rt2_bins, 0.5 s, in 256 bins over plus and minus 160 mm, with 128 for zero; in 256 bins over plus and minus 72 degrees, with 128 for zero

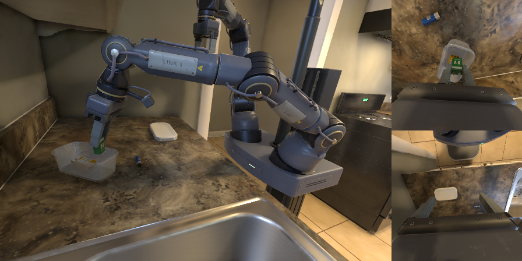R 358 -118 334, 0 0 -100, 0 100 0, 110. L 722 64 104, 28 -13 -95, 43 90 0, 26. Camera 689 566 307, -41 -85 -33, -91 40 9

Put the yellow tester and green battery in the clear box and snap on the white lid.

0 128 128 128 128 128 128 0 129 128 90 128 128 128 206
